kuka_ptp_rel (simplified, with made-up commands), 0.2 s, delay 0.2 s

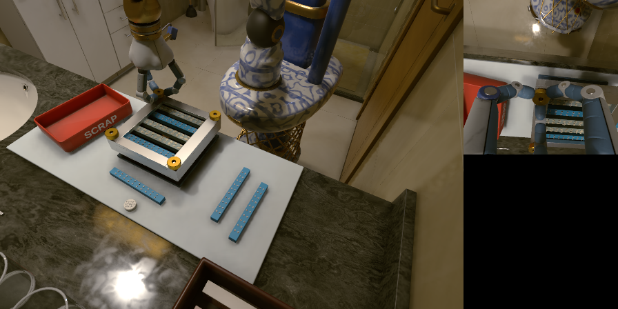R joints 11 7 5 115 -1 58 -84, 432 -41 81, 1 0 -100, 20 98 0, 21, tips 0 -19 132, 17 9 133, -16 9 132. Torso joints 401. Camera 722 414 481, -51 -39 -77, -65 76 4

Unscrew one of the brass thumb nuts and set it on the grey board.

PTP_REL {A1 1.78, A2 0.02, A3 1.70, A4 0.00, A5 0.12, A6 -0.02, A7 -24.28}
GRIP(7.0)
